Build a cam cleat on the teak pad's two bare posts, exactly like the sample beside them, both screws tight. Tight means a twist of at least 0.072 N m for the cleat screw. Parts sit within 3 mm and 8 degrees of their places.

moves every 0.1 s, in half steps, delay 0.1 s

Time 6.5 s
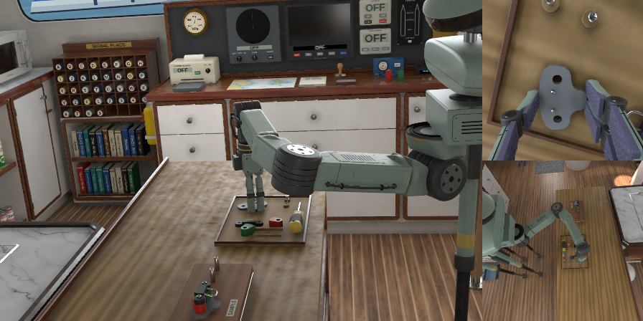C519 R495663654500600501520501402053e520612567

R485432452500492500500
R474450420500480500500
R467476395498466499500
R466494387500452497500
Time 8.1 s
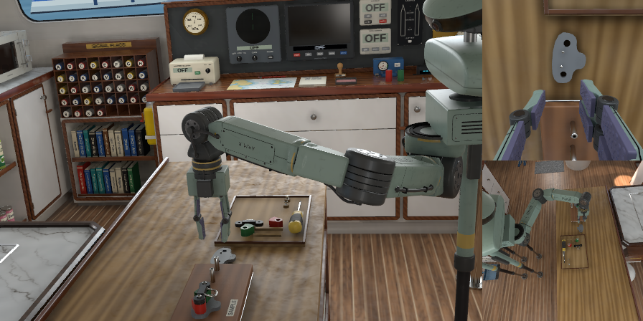C519 R473649574500600501599500485038e550606531

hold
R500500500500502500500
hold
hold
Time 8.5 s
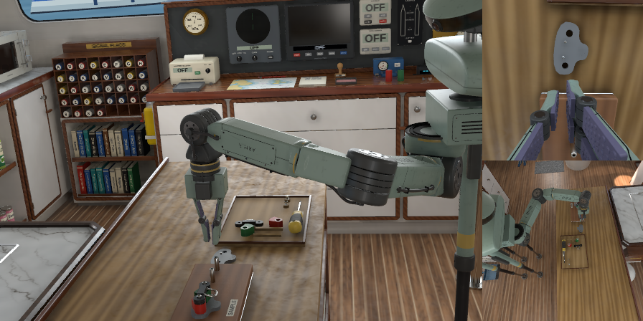C519 R472649572500600501599501486004e551606531

R509500521500502500540
R519502546500506500540
R524514562500512500540
R524528562498516499540
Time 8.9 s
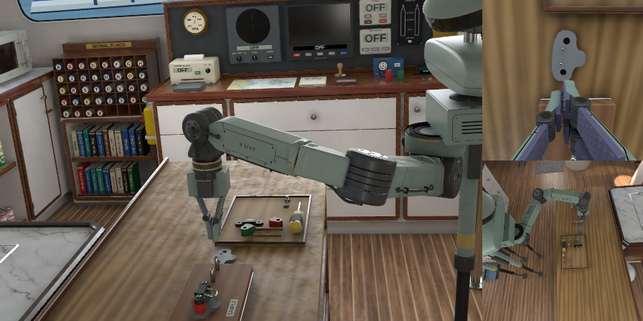C519 R474649576500600501599500484003e550606531

R517540542498514499540
R509544519500508500540
R503530502500502500540
R500510500501500498537
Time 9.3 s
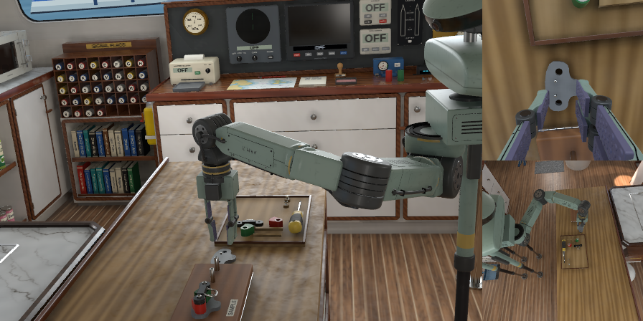C519 R477656585500600500597500475036e549608532

hold
hold
hold
R500524497500502503500
